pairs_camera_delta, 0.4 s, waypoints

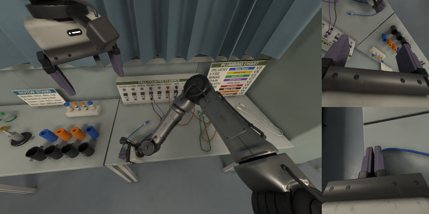R -195 252 553, -86 41 31, -11 -73 67, 3. L -144 -66 235, 0 67 74, -76 48 -44, 94. Base. Camera 606, 0 -67 -74

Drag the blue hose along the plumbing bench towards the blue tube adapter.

R: position x=-14 y=+5 z=-3 rotation rx=+0.0 ry=+11.9 rz=+12.9 grip=-3 | L: position x=+0 y=+0 z=+0 | base forward=+0 left=+0 turn_left=+0.0
